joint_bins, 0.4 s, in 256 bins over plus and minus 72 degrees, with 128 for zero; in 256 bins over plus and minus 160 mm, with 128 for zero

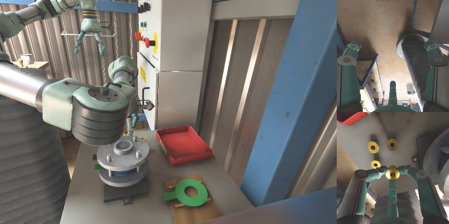R joints 68 47 -74 117 -144 118 3, 430 -223 89, 0 0 -100, -91 -41 0, 25, tips 0 -22 146, 18 10 146, -17 9 147. L joints 117 46 -96 109 -108 119 -54, 439 221 329, 0 0 -100, 21 -98 0, 142, tips 0 82 147, 71 -41 147, -71 -41 147. Torso joints 377. Base. Camera 235 -782 462, 51 74 -43, 84 -54 5

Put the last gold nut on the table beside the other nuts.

120 127 126 124 124 120 129 19 128 128 128 128 128 128 128 128 128 128 128 128 128 128 128 128 255 128 128 128 128 128 128 128 128 128 128 128 128 128
